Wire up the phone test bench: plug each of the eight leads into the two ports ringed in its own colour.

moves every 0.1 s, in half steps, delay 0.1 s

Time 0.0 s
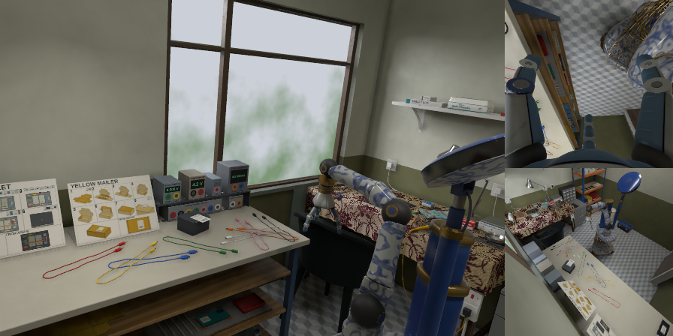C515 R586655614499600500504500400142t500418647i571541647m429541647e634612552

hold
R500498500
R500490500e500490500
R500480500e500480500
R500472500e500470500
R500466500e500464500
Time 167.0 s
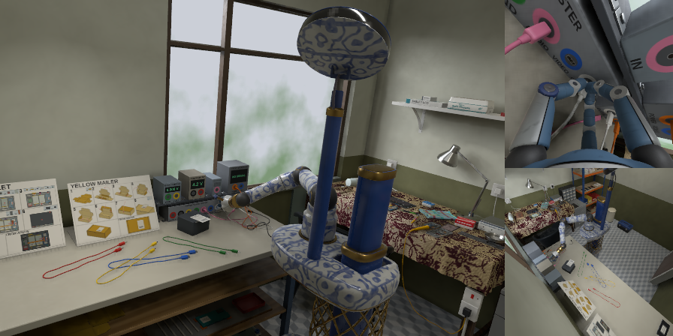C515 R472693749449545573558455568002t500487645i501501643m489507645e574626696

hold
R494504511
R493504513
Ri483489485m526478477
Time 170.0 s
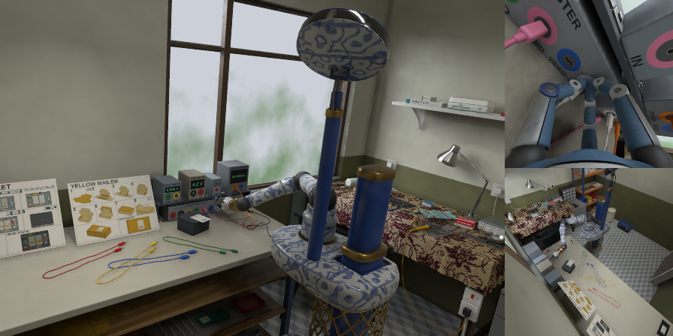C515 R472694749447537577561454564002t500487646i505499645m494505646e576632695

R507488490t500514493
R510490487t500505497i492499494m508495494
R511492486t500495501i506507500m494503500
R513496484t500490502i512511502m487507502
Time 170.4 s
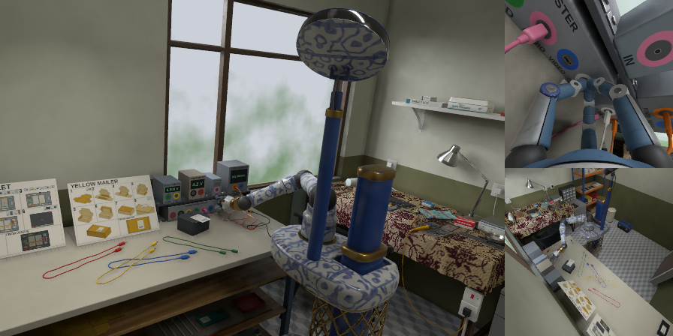C515 R473692748447537576561454564000t500489645i505499645m495503645e577631696

R513500484i512510502m488506502
R511500486
R508500489
R506500492m499501500
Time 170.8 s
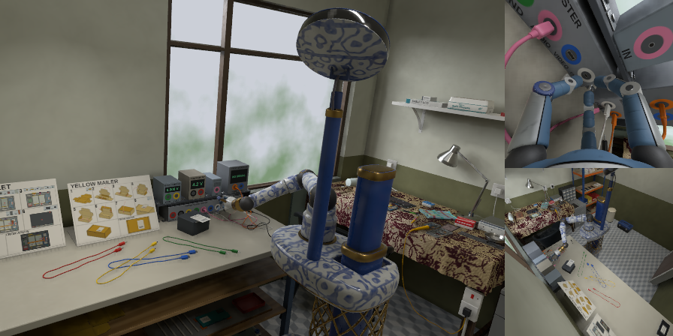C515 R476691744447537577561454564023t500480647i516509646m483509647e580630696

R506500494
hold
hold
hold
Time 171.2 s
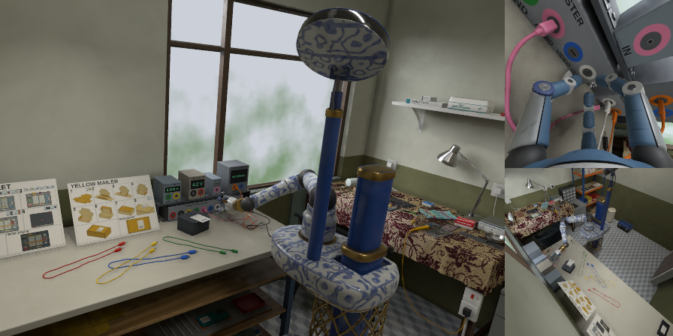C515 R477691743447537577561454564025t500479647i518510646m482510647e581629696

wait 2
R507496490t500496500i503502500m496502500
R514494480499500499500t500490500i508505500m491505500
R514494477496498496500t500489500i509505500m491505500e514490500
R510496482490498493500t500493500i507504500
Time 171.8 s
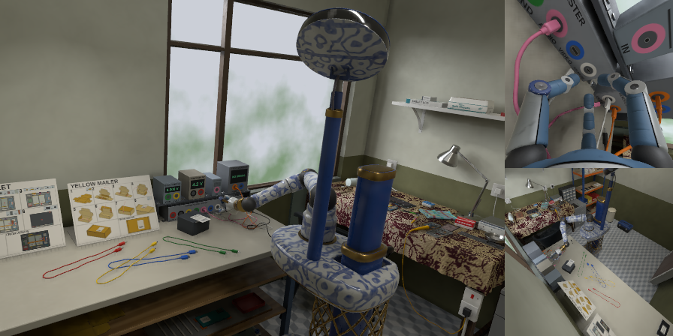C515 R478690740447538576561454565037t500473647i522513646m477513647e582628696

R500500492483496489500
R489502500479494484500
R484500504477494483500
R487500504482496484500
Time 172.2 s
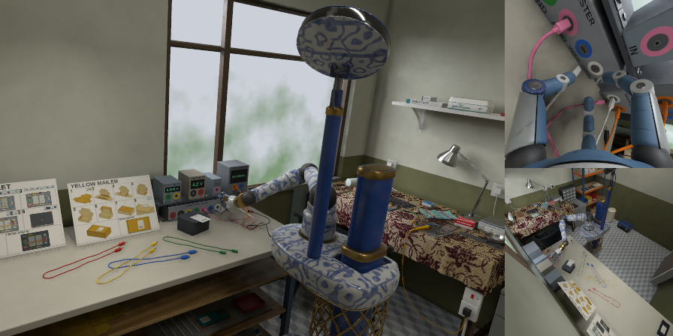C515 R478691739448549570555456571047t500468647i527516646m473515647e581622696

R490500501486496489500
R493500501490496493500
hold
R500498500499500499500
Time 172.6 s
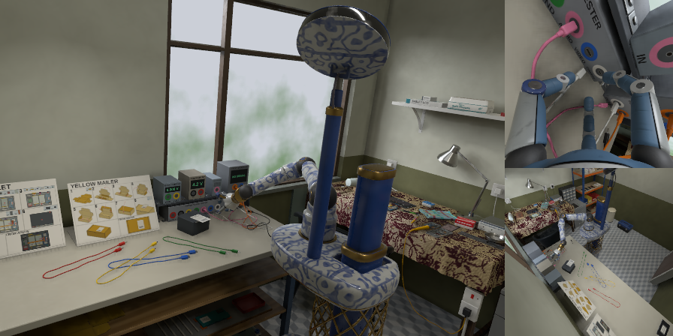C515 R476691739451561563549460577047t500468647i528516646m473516647e577614695

R500498500
hold
hold
R493506507500504500500t500506500i495497500m506497500
R484512513499506499500t500512500i491495500m511494500
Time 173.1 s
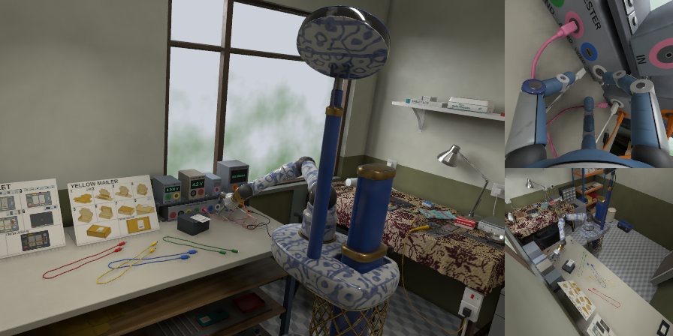C515 R476691739451561562549460578047t500468647i528516646m473516647e576613695

R479516516499508499500t500511500i490494500
R480516517500508500500i496498500m506497499
R483516514501508501500i496498500
R486518511500506500500t500504499i496498499m505497498
